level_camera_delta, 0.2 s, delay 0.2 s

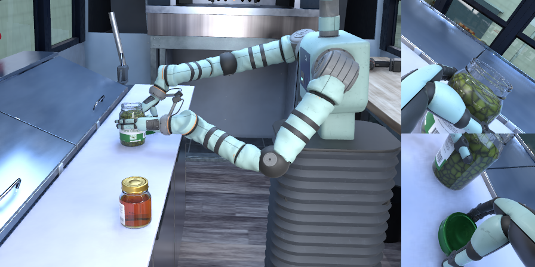R -183 507 1525, 0 100 0, -84 0 -54, 74, tips 13 -4 105, 18 81 106, 4 84 105. L -213 441 1404, -63 15 76, 77 0 63, 81, tips 13 12 103, 18 -93 102, 3 -89 105. Camera 1434, 1 33 95, 100 -2 0

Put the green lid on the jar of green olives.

R500500500500500500491t500504499i500497499m500493500 L500500500500500500497t500486504i500507503m500505500
